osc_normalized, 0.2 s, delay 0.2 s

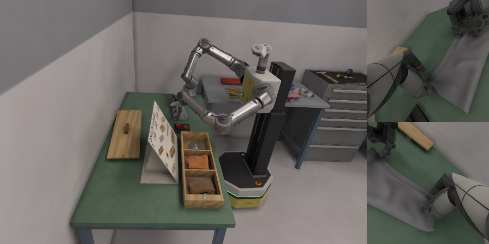R 632 -128 19, 0 1 -100, 100 -1 0, 7, tips 16 35 134, 16 68 135, 7 47 74, -11 44 67. L 668 60 27, 0 1 -100, -85 53 0, 14, tips 15 -29 135, 16 -72 135, 7 -47 80, -11 -43 71. Base. Camera 828 1554 866, -13 -85 -51, -99 11 7

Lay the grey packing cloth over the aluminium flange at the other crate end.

[0.019, -0.006, 0.098, 0.000, 0.000, 0.000, 0.70, -0.005, -0.035, 0.000, 0.001, 0.026, 0.000, 0.000, -0.004, 0.011, 0.000, -0.002, 0.011, -0.017, 0.016, 0.094, 0.000, 0.001, 0.015, 0.73, 0.000, 0.000, 0.000, 0.000, 0.000, 0.000, 0.000, 0.000, 0.000, 0.000, 0.000, 0.000, 0.000, 0.000, 0.000]
